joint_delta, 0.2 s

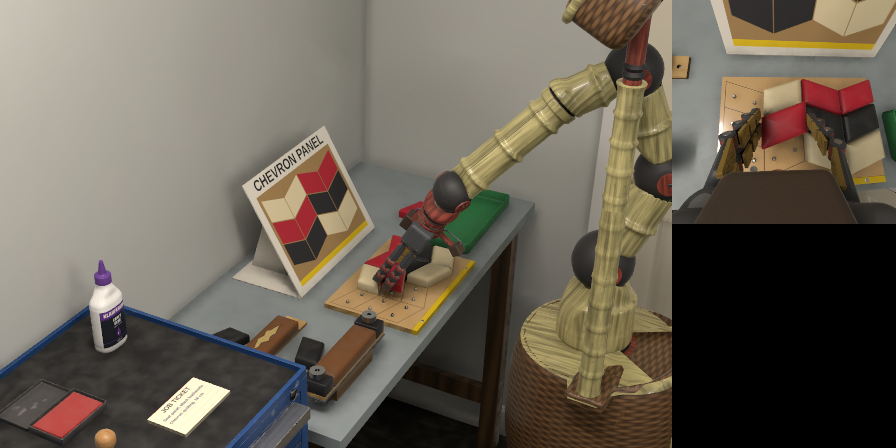R joints -29 -25 36 123 -45 26 62, 449 135 67, 51 -7 -86, 5 -99 12, 73. Torso joints 23. Camera -486 1854 1268, 47 -74 -49, -85 -53 0

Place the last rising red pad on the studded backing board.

R503503506498493491500489
